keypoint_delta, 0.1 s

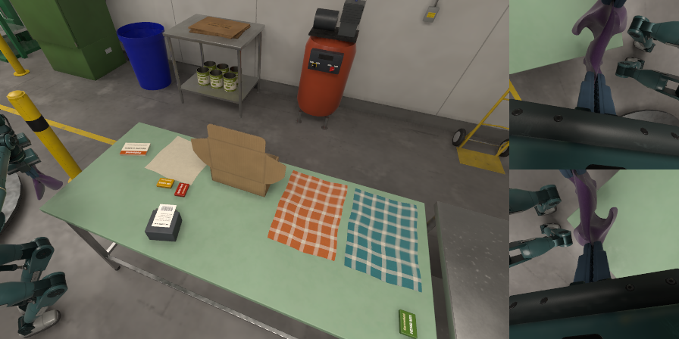R -914 821 702, -12 98 13, 73 0 68, 2. L -984 821 775, 12 99 -12, -74 1 -68, 3. Base. Camera 1857, 2 74 68, 100 -2 0

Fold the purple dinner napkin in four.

R500500500497500497504500504 L500500500497500497504500503 B500533447
